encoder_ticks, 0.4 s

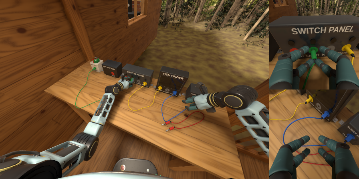R joints -2 57 7 132 63 -84 96, 439 -278 132, 44 24 -86, 47 -88 0, 20, tips 19 -18 131, 19 18 131, -19 18 131, -19 -18 131. L joints 20 0 -11 82 29 -36 63, 676 84 64, 84 -41 -35, -44 -90 0, 23, tips 19 20 131, 19 -19 131, -19 -7 131, -19 10 132. Torso joints 707. Base. Camera 131 5 566, 67 5 -74, 8 -100 0
2022,2699,2126,3555,2769,1091,3141,20,19,-18,131,19,18,131,-19,18,131,-19,-18,131,2279,2048,1927,2977,2380,1643,2765,23,19,20,131,19,-19,131,-19,-7,131,-19,10,132,707,0,0,2048

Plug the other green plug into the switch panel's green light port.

2027,2699,2120,3550,2769,1092,3139,20,19,-19,132,19,18,131,-19,18,131,-19,-18,131,2313,2041,1924,2925,2388,1660,2755,23,19,20,131,19,-19,131,-19,14,119,-19,-10,121,707,0,0,2048
